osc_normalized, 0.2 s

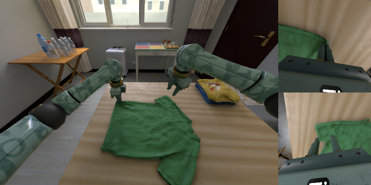R 639 -181 112, 24 1 -97, -87 -45 -22, 36. L 638 117 33, 0 0 -100, 100 1 0, 4. Base. Head 0 39. Camera 237 0 425, 78 0 -63, 0 -100 0

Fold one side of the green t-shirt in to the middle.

[0.073, -0.037, -0.035, -0.010, 0.010, 0.030, 0.34, 0.000, 0.000, 0.000, 0.000, 0.000, 0.000, 0.93, 0.000, 0.000, 0.000, 0.000, 0.000]
